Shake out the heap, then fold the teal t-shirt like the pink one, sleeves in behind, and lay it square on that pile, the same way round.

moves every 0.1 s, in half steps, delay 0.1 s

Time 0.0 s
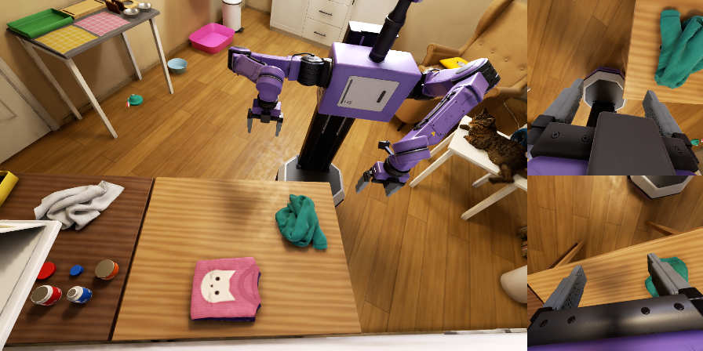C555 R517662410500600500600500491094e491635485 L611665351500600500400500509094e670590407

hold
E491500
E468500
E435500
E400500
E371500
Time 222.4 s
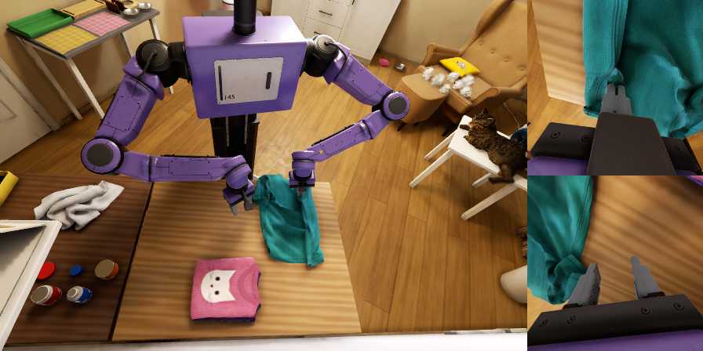C555 R500697346510599491419503442048e411629347 L558708372520598500402520499003e618621402

L466506497501500473500
L466514495500500475500
L469520494500500477500
L472524495499500479500
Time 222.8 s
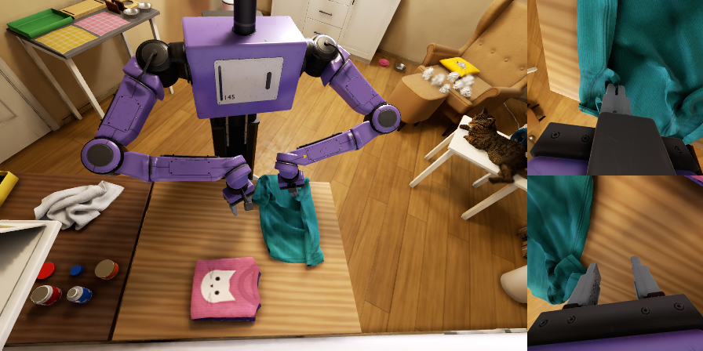C555 R500697346510599491419503442048e411629347 L553710371533594500406533499003e610624394

L480524497500500484500
L486520498499500487500
L494512498
hold
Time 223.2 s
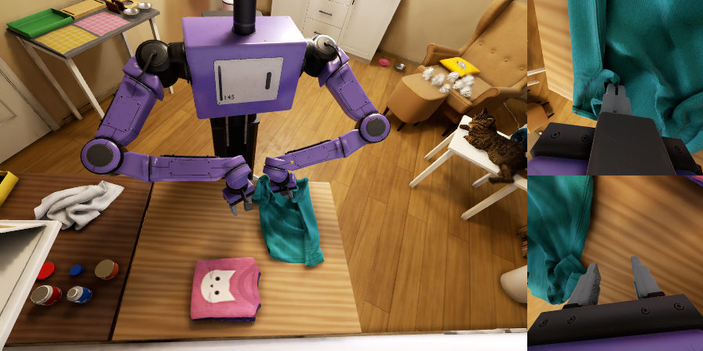C555 R500697346510599491419503442048e411629347 L550714371542591500409542499003e602627387

hold
hold
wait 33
L506500502502500494500e494506498
L513500506503500488500
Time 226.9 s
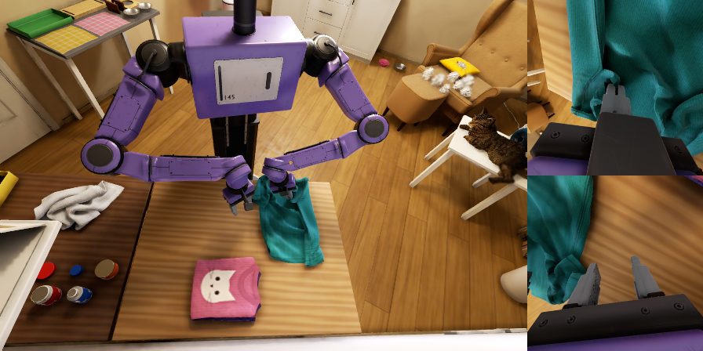C555 R500697346510599491419503442048e411629347 L550714371542591500409542499003e601627386

L519502507
L521502508502500492518
L515502504
L510500503
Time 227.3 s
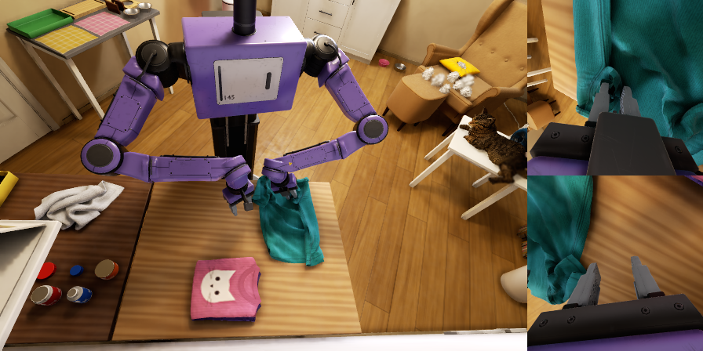C555 R500697346510599491419503442048e411629347 L553714371547588501412547499021e600628386

hold
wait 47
L500498500
hold
L500496500
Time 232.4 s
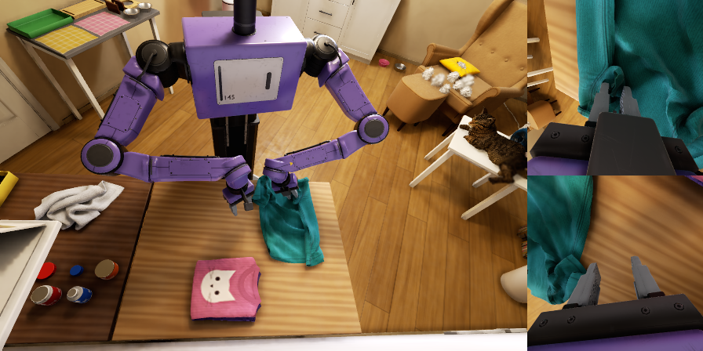C555 R500697346510599491419503442048e411629347 L554714372547588501412547499021e601627386

hold
hold
hold
R501498490502506501500 L498488501
R501498480503514503500 L492476500500500500504
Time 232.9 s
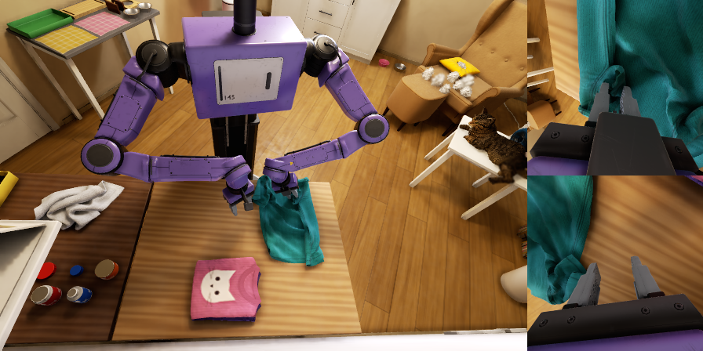C555 R500697346510599491419503442048e411629347 L554714372547588501412547499021e601627386

R504496462507524504500 L484460500e498484491
R507494450509532504500 L476452498499500502503e493480486
R512494439509534506500 L467448500500500506500e497480489
R517496436509536506500 L459452499498500514504e502482492
